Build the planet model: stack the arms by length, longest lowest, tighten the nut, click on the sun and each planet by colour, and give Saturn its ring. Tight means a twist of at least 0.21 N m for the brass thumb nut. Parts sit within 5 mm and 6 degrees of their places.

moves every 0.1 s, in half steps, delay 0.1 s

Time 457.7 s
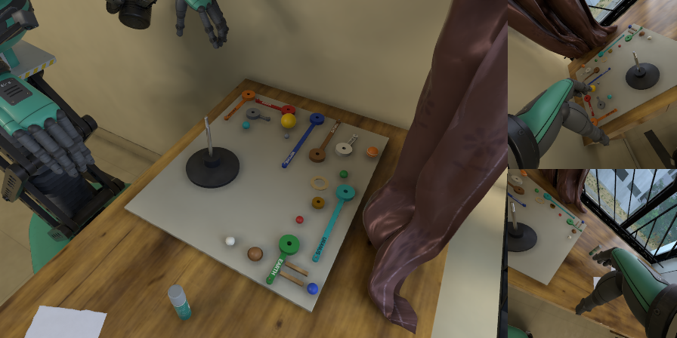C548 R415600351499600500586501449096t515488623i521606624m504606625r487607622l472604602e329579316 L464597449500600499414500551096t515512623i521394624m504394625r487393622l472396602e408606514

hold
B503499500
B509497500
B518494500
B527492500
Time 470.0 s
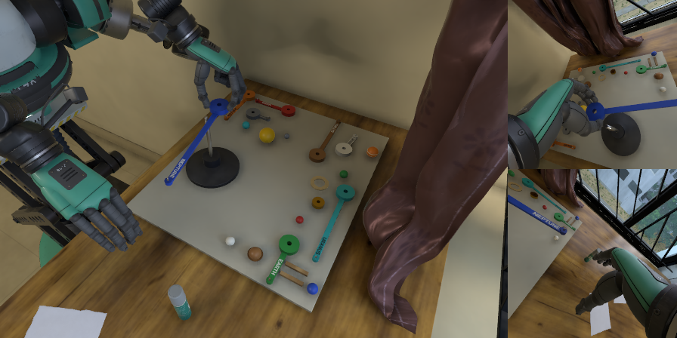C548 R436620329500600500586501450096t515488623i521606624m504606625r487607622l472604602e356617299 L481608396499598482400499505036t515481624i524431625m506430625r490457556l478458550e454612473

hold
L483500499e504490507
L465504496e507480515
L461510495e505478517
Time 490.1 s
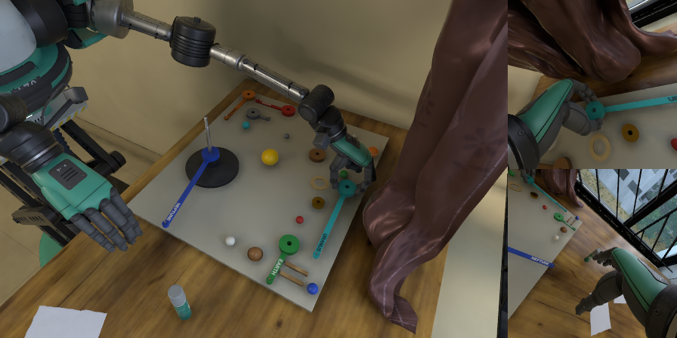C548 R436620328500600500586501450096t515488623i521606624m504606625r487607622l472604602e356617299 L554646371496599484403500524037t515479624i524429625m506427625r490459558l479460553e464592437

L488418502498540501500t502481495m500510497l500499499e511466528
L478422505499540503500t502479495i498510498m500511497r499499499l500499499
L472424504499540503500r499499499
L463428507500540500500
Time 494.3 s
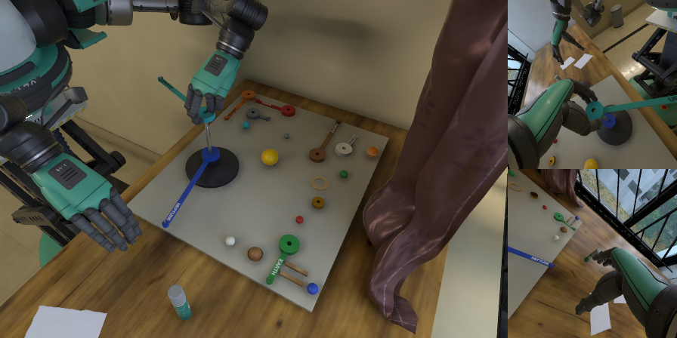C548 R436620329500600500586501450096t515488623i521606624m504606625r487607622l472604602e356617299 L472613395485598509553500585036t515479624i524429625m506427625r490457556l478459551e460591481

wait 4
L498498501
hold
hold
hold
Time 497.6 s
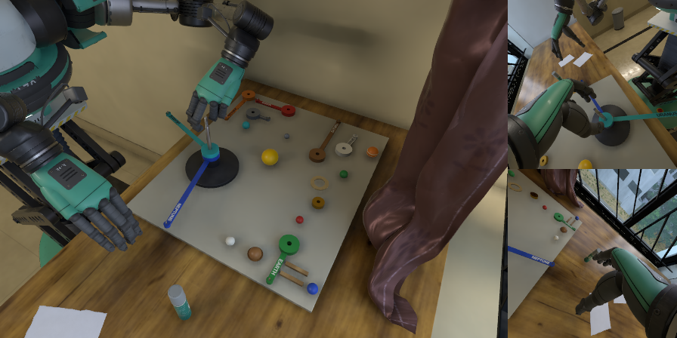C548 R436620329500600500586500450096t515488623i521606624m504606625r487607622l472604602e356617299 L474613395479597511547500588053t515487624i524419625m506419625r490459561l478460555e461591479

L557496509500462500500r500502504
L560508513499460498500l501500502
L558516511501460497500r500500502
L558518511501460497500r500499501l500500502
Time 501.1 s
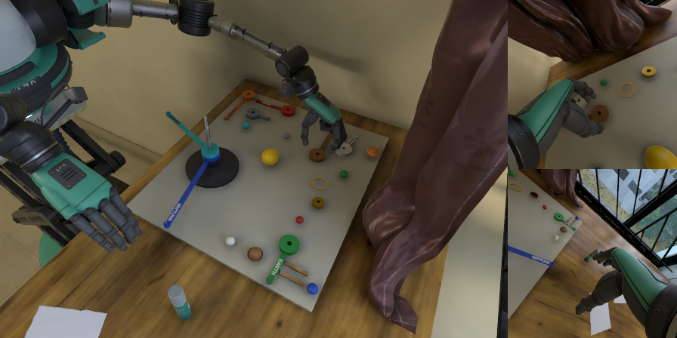C548 R436620329500600500586501450096t515488623i521606624m504606625r487607622l472604602e356618299 L542649404494598484406500535053t515488624i524419625m506419625r490460566l478461559e460596478

L498534501
L499522503t500497500i500503500m500502500
L500510500t500495500i500505500m500505500
L500506500t500495500i500505500
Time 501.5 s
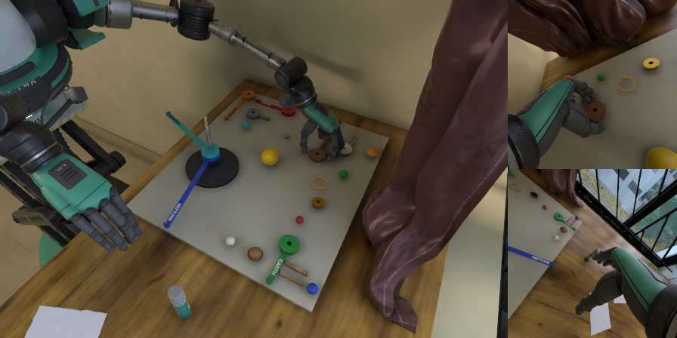C548 R436620329500600500586500450096t515488623i521606624m504606625r487607622l472604602e357618299 L542654404494599484406500534051t515486624i524421625m506420625r490460566l478461559e459598478

Lt500496500i500505500m500505500
Lt500496500i500505500m500504500
Lt500496500i500505500m500504500
Lt500496500i500505500m500504500
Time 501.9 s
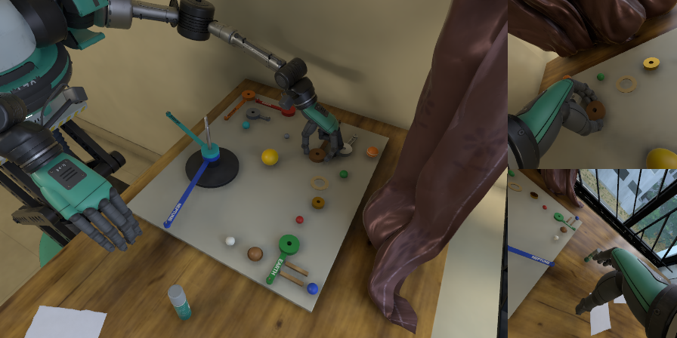C548 R436620329500600500586500450096t515488623i521606624m504606625r487607622l472604602e356618299 L542654404494599484406500534040t515481625i524427626m506425625r490460566l478461559e459598478

Lt500501500i499500500m500504500
Lm500505501
Lt500495499i499504499m500501500
Lt501485497i499508498m500504498r500500498l501500498
Lt502477495i499511498m500508497r500500497
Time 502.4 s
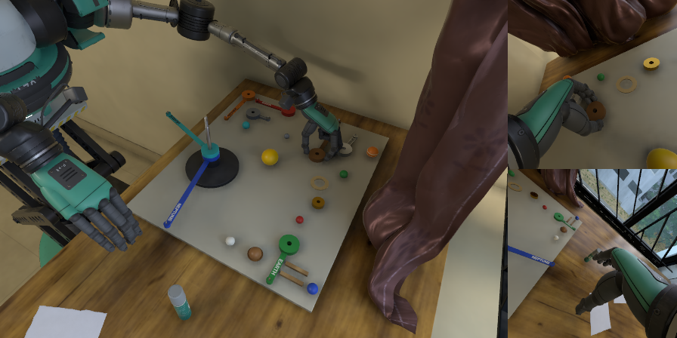C548 R436620329500600500586501450096t515488623i521606624m504606625r487607622l472604602e356618299 L542654404495599484406500534040t515482625i523428625m506427626r490460566l478461559e459598478

Lt502477494i499512497m500509497r500500497l501500497
L500498500t502478495r500500497
L500486500r500500497l500500498
L497470499500502500500m499509498r500500497l500500498
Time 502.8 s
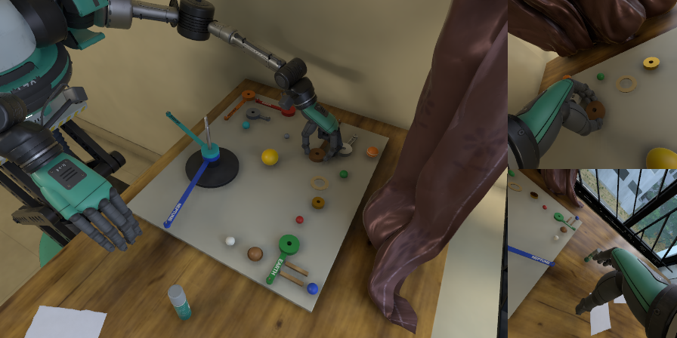C548 R436620329500600500586501450096t515488623i521606624m504606625r487607622l472604602e356618299 L542654404494599484406500534036t515479624i524429625m507427625r490460562l479460556e459598478

L492450496498512501500r500500497l500500498
L482438497500524500500
L469438495500534500500m500509497r500499497l500499498
L457448490500538500500
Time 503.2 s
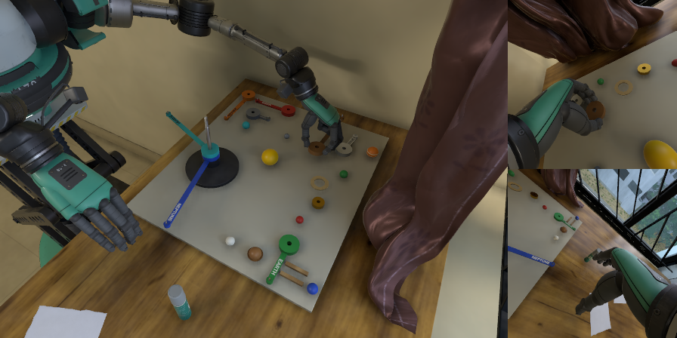C548 R436620329500600500586501450096t515488623i521606624m504606625r487607622l472604602e357617299 L539644403492599485411500545036t515479624i524429625m506427625r490460559l479460554e459595481

L451456490498538501500
L448458489498538501500r499499499l500499499
L446462487501538502500
L444462488501540502500
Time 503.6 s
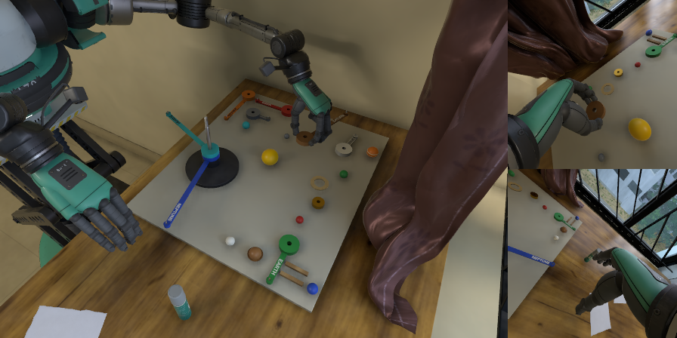C548 R436620329500600500586501450096t515488623i521606624m504606625r487607622l472604602e356618299 L529635401489598487427500568036t515479624i524429625m506427625r490459557l478459552e458592485

L442464489501540502500r500499499l500499499
L442464489498538501500
L444466488498538501500
L444466488501540502500e499488504
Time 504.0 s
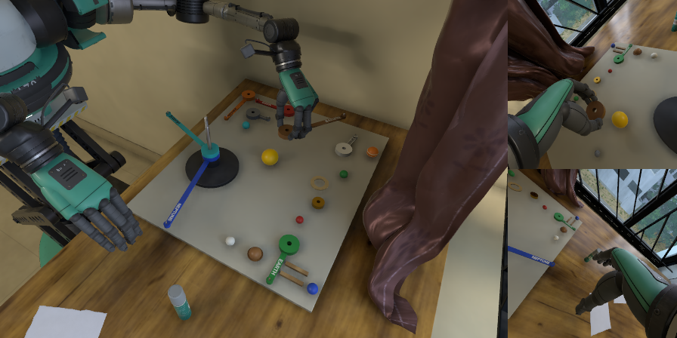C548 R436620329500600500586501450096t515488623i521606624m504606625r487607622l472604602e357618299 L516628399486599491449501586036t515479624i524429625m506427625r490458556l478458551e457591487

L441466487501540502500
L441468487501538502500
L441468487501538502500
L441468487498538501500
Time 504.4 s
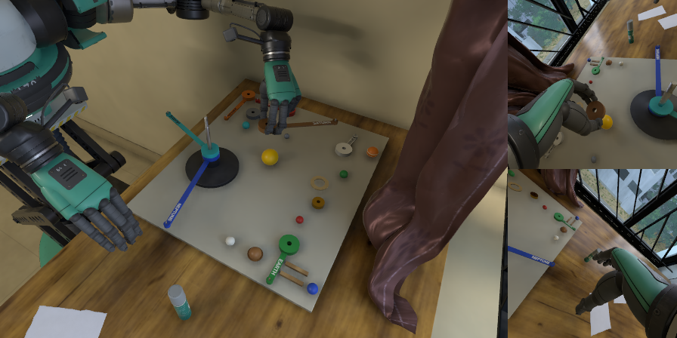C548 R436620329500600500586501450096t515488623i521606624m504606625r487607622l472604602e356618299 L505622397484599495472500596036t515479624i524429625m506427625r490458556l478458551e457589487

L440468487498538501500
L440470487501540502500
L441468487501540502500
L441470487501538502500
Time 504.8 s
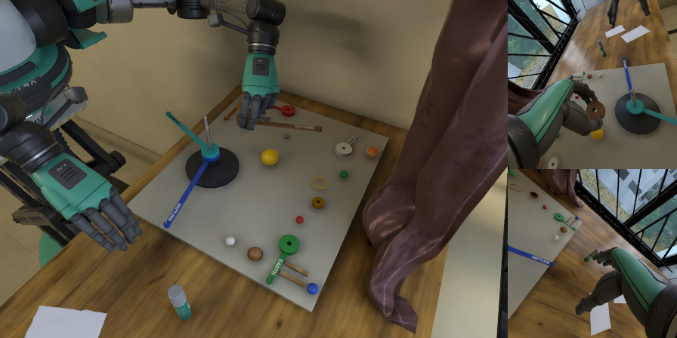C548 R436620329500600500586501450096t515488623i521606624m504606625r487607622l472604602e356618299 L491615394483599501504500600036t515479624i524429625m506427625r490458556l478458551e459589485

L441470487500536500500
L445472490500534500500
L458478492501528502500
L473486494501518502500
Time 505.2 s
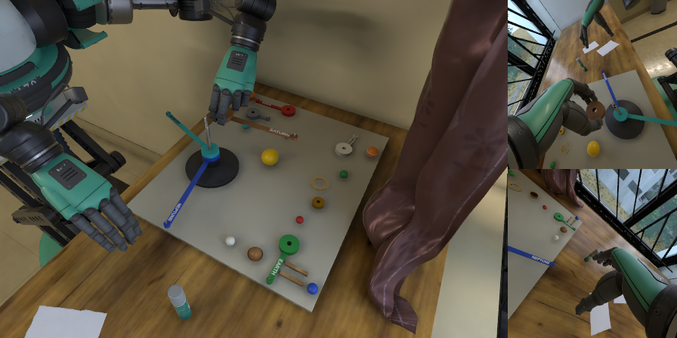C548 R436620329500600500586501450096t515488623i521606624m504606625r487607622l472604602e357618299 L479609392484599505529500596036t515479624i524429625m506427625r490458556l478458551e460589481

L489494497
hold
hold
L498498501
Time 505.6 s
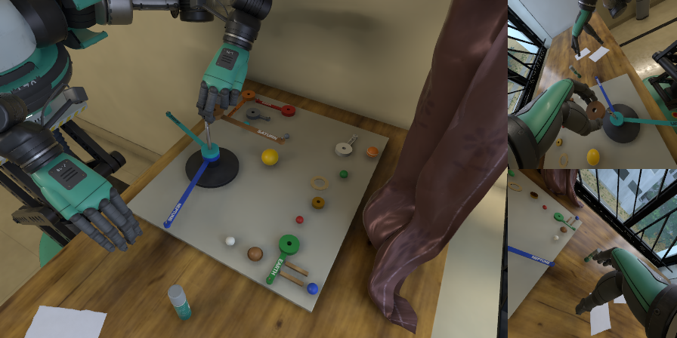C548 R436620329500600500586501450096t515488623i521606624m504606625r487607622l472604602e356618299 L477608392484598506534500594036t515479624i524429625m506427625r490458556l478458551e461589480

hold
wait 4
L487502506
L474504512
L473510515e487494527
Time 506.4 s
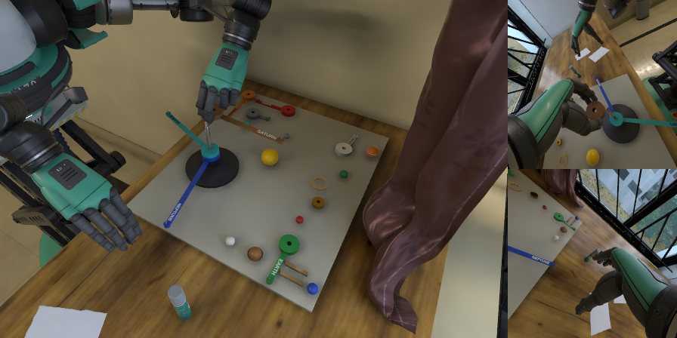C548 R436620329500600500586501450096t515488623i521606624m504606625r487607622l472604602e356618299 L475609393484598506534500594036t515479624i524429625m506427625r490458556l478458551e460589483

L481516512
L489518505
L496516501
L500512500
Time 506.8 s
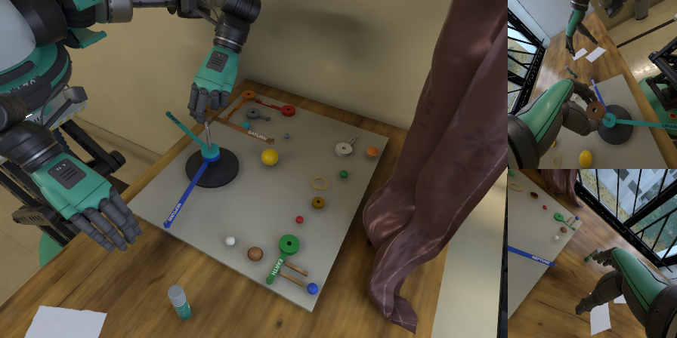C548 R436620329500600500586501450096t515488623i521606624m504606625r487607622l472604602e356617299 L472612394484598506534500594036t515479624i524429625m506427625r490458556l478458551e458589486

L500510500
hold
hold
hold
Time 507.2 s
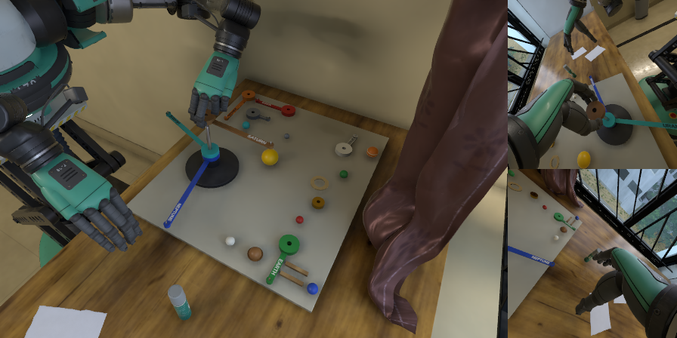C548 R436620329500600500586501450096t515488623i521606624m504606625r487607622l472604602e356617299 L472614394484598506534500594036t515479624i524429625m506427625r490458556l478458551e458589486

L500518500
L500540500
L498564501500502500500
L500578500
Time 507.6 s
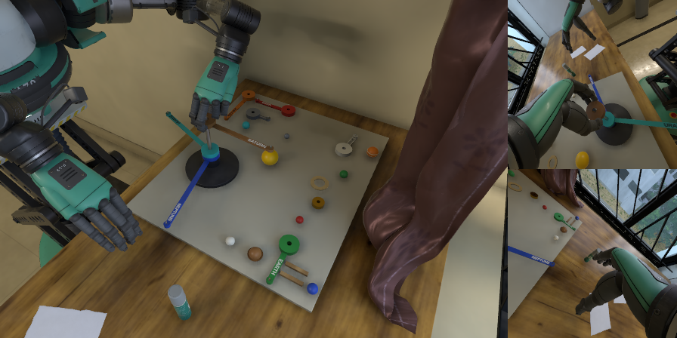C548 R436620329500600500586501450096t515488623i521606624m504606625r487607622l472604602e356617299 L472619394484598506534500594036t515479624i524429625m506427625r490458556l478458551e457591487

L500580500
L500570500
L500548500
L500528500
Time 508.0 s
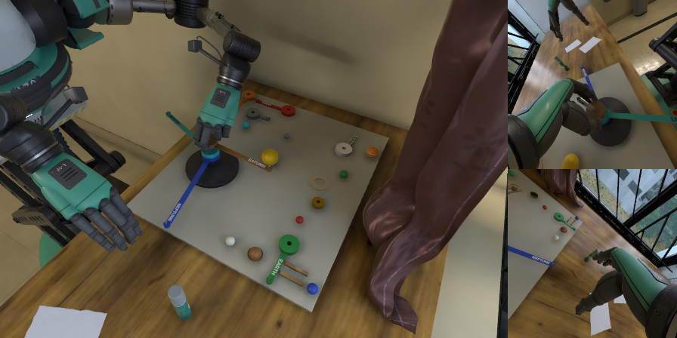C548 R436620329500600500586501450096t515488623i521606624m504606625r487607622l472604602e356617299 L472635394483598507535500594036t516479624i524429625m506428625r490458556l478458551e455596488

L500510500
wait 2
Lt501489498i499506499m500504499
L500500500t499500500i500501500m500501500
Lt500501500i500499500m500499500
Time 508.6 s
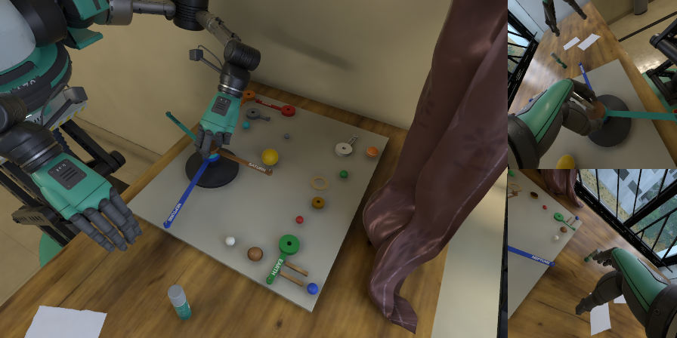C548 R436620329500600500586501450096t515488623i521606624m504606625r487607622l472604602e356617299 L472637394483598507535500594038t516481625i524428625m506427625r490458556l478458551e455596487

L500498500t500501500i500498500m500498500
L500492500t500501500i500498500m500497500
L500480500t500499500i500500499m500499500
L500450500t500505500i500494500m500495500r500501502l500501501e505480503
L500422500t499506500i500492500m500494500r500503503l501502504
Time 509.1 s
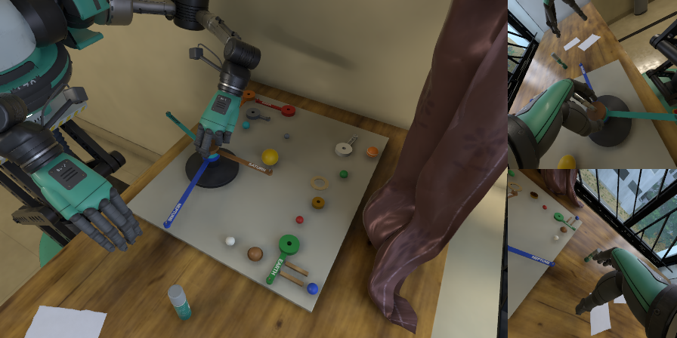C548 R436620329500600500586501450096t515488623i521606624m504606625r487607622l472604602e356617299 L472634394484598506535500594041t516482625i524427625m506425625r490458556l478458551e456594487

L500400500r500501506l500501503
L499396498r500501504l501502505
L500416500r500500503l500500503
L500446500r500500502l500500503
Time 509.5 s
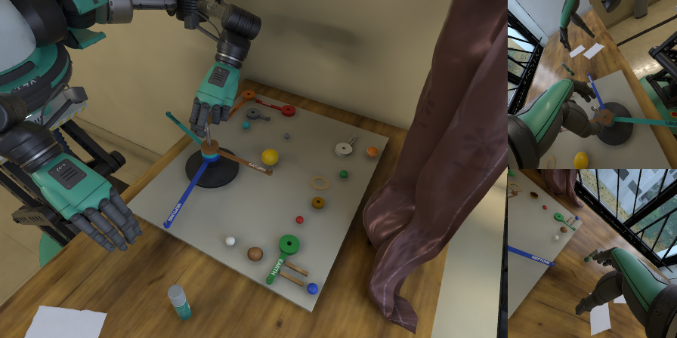C548 R436620329500600500586500450096t515488623i521606624m504606625r487607622l472604602e356617299 L472614394484599506535500594054t515488625i524419625m506419625r490460562l478460556e458589485

L500474500r500500502l500500502
Lr500500502
L500498500r500500502
Lr500500502l501500501
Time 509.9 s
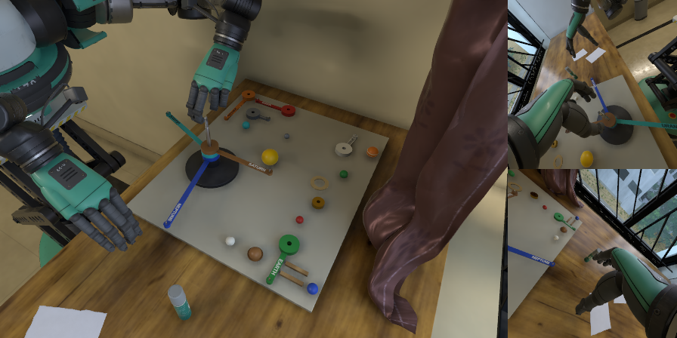C548 R436620329500600500586501450096t515488623i521606624m504606625r487607622l472604602e356617299 L472609394484598506535500594054t515488625i524419625m506419625r490460565l478460558e459589485

hold
Ll500501501e500516494
Le500536485
Le497552478
L499500498e497556471
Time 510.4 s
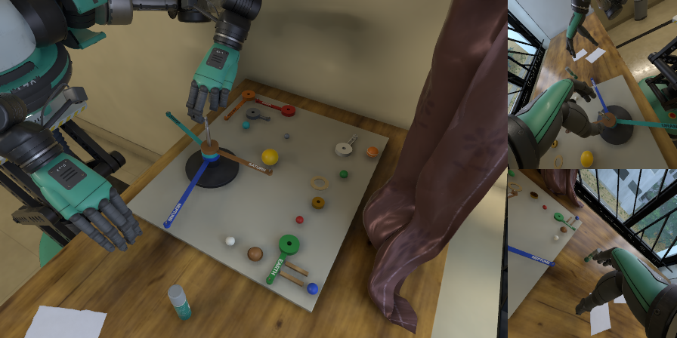C548 R436620329500600500586501450096t515488623i521606624m504606625r487607622l472604602e356617299 L472609394484598506535500594054t515488625i524419625m506419625r490460566l478461560e458595482

Ll501500500e496558466
Le494560460
L500498500e490560453
L500498500500500500500e488560447
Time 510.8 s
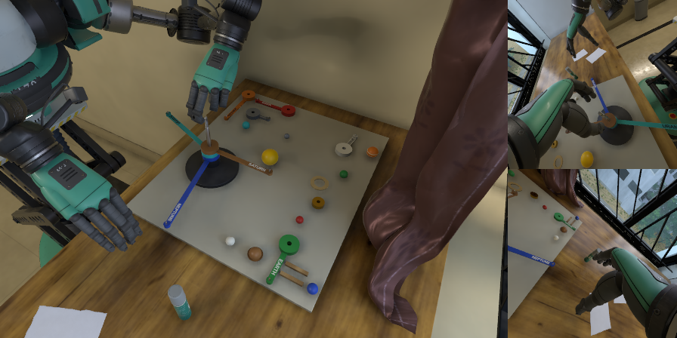C548 R436620329500600500586500450096t515488623i521606624m504606625r487607622l472604602e357618299 L472609394484598506535500594054t515488625i524419625m506419625r490460566l479461560e457608474

Le486556442
Le484554436
Le486538448
hold
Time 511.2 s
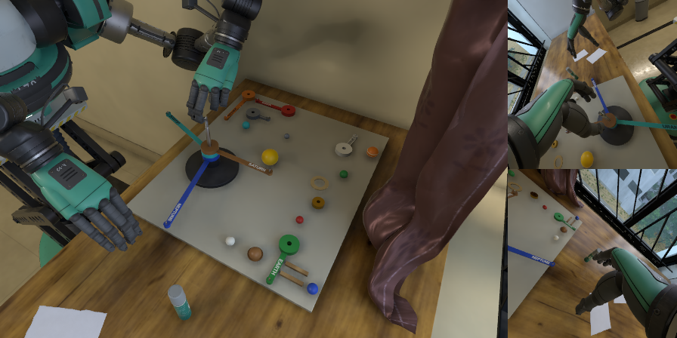C548 R436620329500600500586501450096t515488623i521606624m504606625r487607622l472604602e357618299 L472609394483598506535501594054t515488625i524419625m506419625r490460566l479461560e454618462

hold
hold
L504502511500492500500
L505506524500484500500e492500540
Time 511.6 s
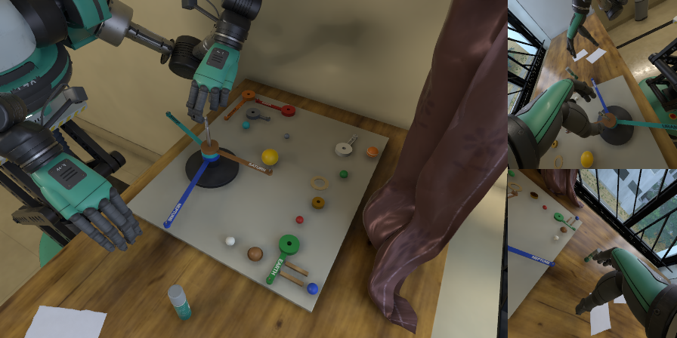C548 R436620329500600500586500450096t515488623i521606624m504606625r487607622l472604602e356617299 L472609394483598506535500594054t515488625i524419625m506419625r490460566l479461560e453619462

L511510541500474500500e486492576
L515514554500466500500e479482601
L516516560500460500500e470474612
L515516560500460500500e462476602
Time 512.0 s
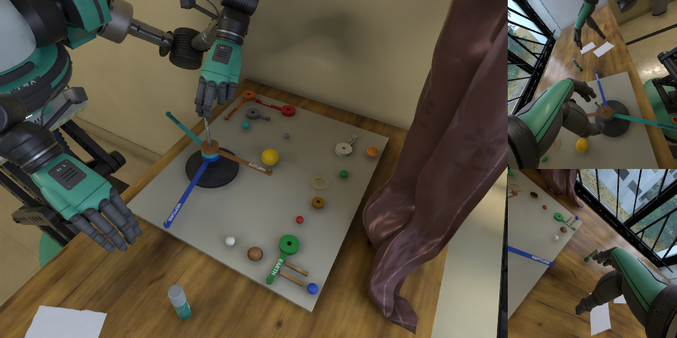C548 R436620329500600500586501450096t515488623i521606624m504606625r487607622l472604602e356618299 L475612403483598502514500599054t515488625i524419625m506419625r490460566l479461560e449615481

L515516560500462500500
L516516558500462500500
L516516558502460499500
L516518560502460499500
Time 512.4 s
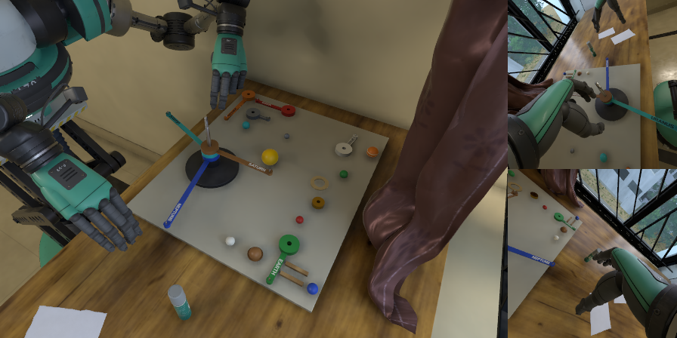C548 R436620329500600500586501450096t515488623i521606624m504606625r487607622l472604602e357618299 L478615415483598497485501599054t515488625i524419625m506419625r490460566l479461560e439614496

L516518560502460499500
L515518560500462500500
L516516558500462500500
L516518558502462499500
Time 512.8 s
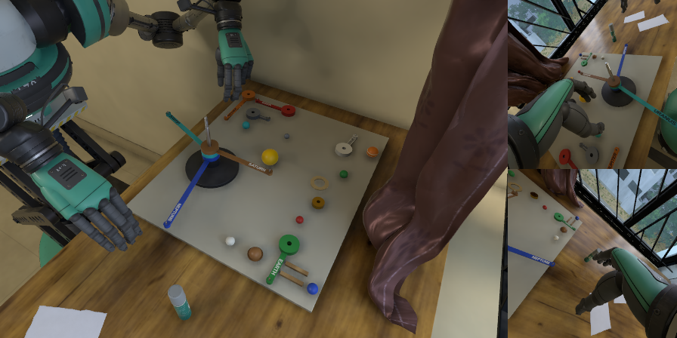C548 R436620329500600500586501450096t515488623i521606624m504606625r487607622l472604602e357618299 L482619428484598492457501590054t515488625i524419625m506419625r490460566l479461560e428619502

L516518558502460499500
L514518558502460499500
L514520558502462499500
L516520558502462499500
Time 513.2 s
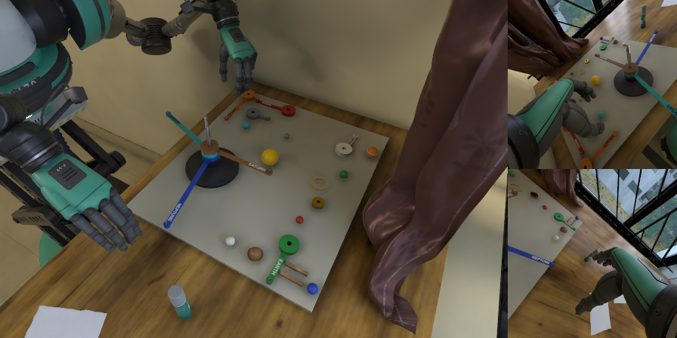C548 R436620329500600500586501450096t515488623i521606624m504606625r487607622l472604602e357618299 L485623440487598488433501574054t515488625i524419625m506419625r490460566l479461560e418625502

L515520556502460499500
L515520556502460499500
L513522557500462500500
L513524557500462500500
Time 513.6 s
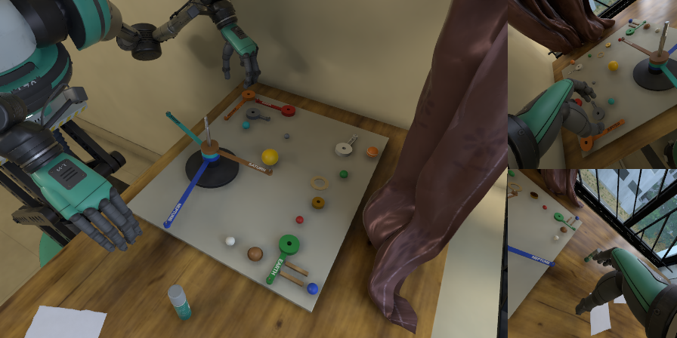C548 R436620329500600500586501450096t515488623i521606624m504606625r487607622l472604602e357618299 L489628452491598485415501552054t515488625i524419625m506419625r490460566l479461560e409628502

L513524557502460499500
L515526554502460499500
L514528552502462499500
L513532550502462499500
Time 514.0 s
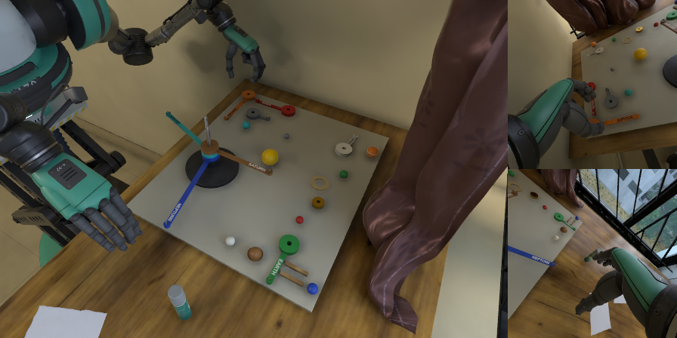C548 R436620329500600500586501450096t515488623i521606624m504606625r487607622l472604602e357618299 L492634464496598483403500525054t515488625i524419625m506419625r490460566l479461560e402631500

L510536547500462500500
L507538537500464500500
L505532524502472499500
L503524510502482499500
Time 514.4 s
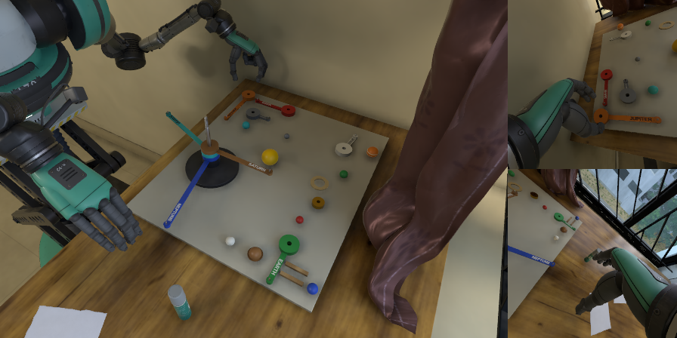C548 R436620329500600500586501450096t515488623i521606624m504606625r487607622l472604602e357618299 L495641473500598482400500499054t515488625i524419625m506419625r490460566l479461560e397634498

L501512502
L500504500500498500500
hold
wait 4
L499514498
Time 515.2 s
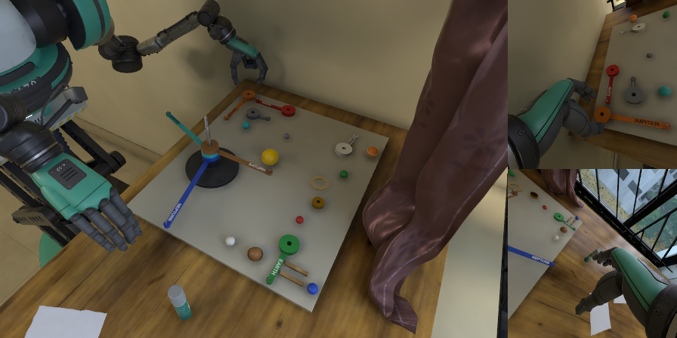C548 R436620329500600500586501450096t515488623i521606624m504606625r487607622l472604602e357618299 L495644473501598483400500493054t515488625i524419625m506419625r490460566l479461560e396635497

L501530497
L501544497
L500546500
L498538501
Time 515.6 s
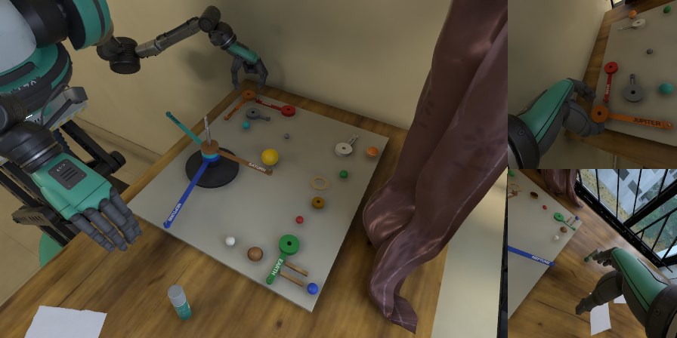C548 R436620329500600500586501450096t515488623i521606624m504606625r487607622l472604602e357618299 L495650473501598483400500494054t515488625i524419625m506419625r490460566l479461560e393636495

L500524500t500497500i499503501m500502501
L500512500t500495500i499505501m500504501
L500506500t500495500i500505500m500505500
Lt500495500i500506500m500506500
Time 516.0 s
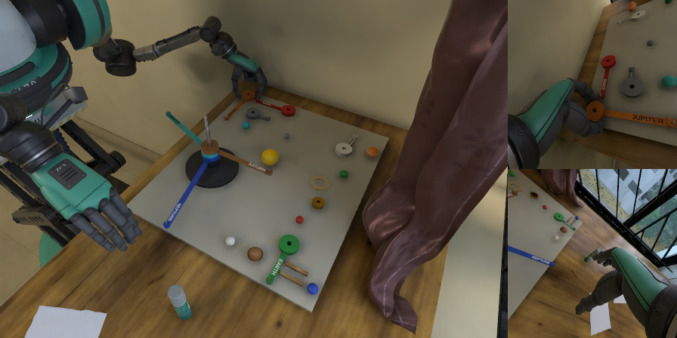C548 R436620329500600500586500450096t515488623i521606624m504606625r487607622l472604602e357618299 L496655473501598483400500494048t515485625i523423626m506421626r490460566l479461560e392637494

Lt500496500i500506500m500506500
Lt500496500i500506500m500505500
Lt500496500i500506500m500506500
Lt500501500i500501500m500506500
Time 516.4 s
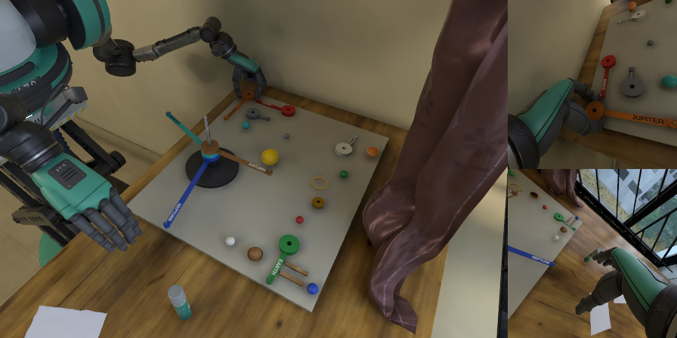C548 R436620329500600500586501450096t515488623i521606624m504606625r487607622l472604602e357618299 L496655473502598483400500494039t515481625i524428626m507426626r490460566l479461560e392637494

Lt500499499i500503499m500501499
Lt501490498i499506498m500503498r500500499l500500499
Lt501481497i499509498m499506498r500500497l500500497
Lt502476494i499512497m499510497l501500497
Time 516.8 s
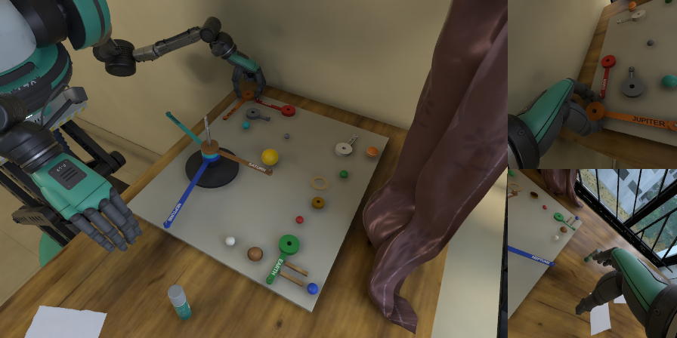C548 R436620329500600500586501450096t515488623i521606624m504606625r487607622l472604602e357618299 L496655473501598483400500494037t515481624i524430625m507428625r490460565l479461559e392637494

Lr500500497
L500498500t502478495m500510497r500500497l501499497
L500486500i498513497
L499468496500502500500r500500497l500500498
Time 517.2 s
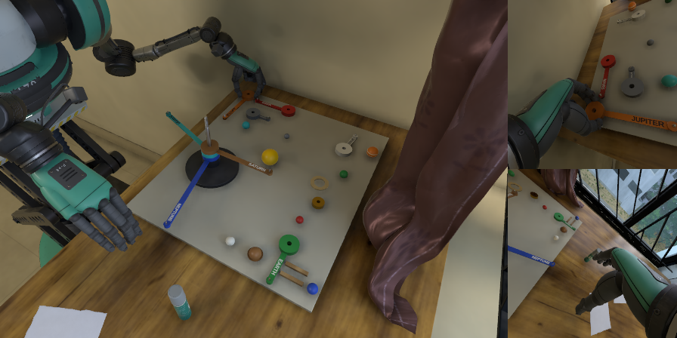C548 R436620329500600500586501450096t515488623i521606624m504606625r487607622l472604602e357618299 L495655473501598483400500493036t515480624i524430625m506428625r490460561l479460555e392636495

L495442478500512500500r500499497l500500498
L493426456500524500500
L489426432500534500500
L486436414500538500500i498512497r500499498l500499498
